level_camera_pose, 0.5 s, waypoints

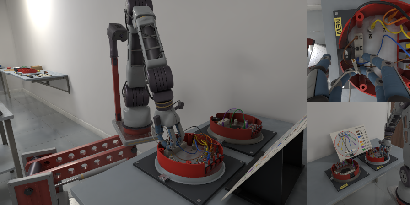R 56 350 681, 15 98 14, 67 0 -74, 76, tips 19 -76 146, 18 17 147, -18 7 146, -18 -7 144. Base. Camera 414, -1 27 96, 100 2 0
R514587420515598514567500426076t500500500i500500500m500500500r500500500 B500500500

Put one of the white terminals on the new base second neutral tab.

R514588420510597520570507429076m500448449r500548455
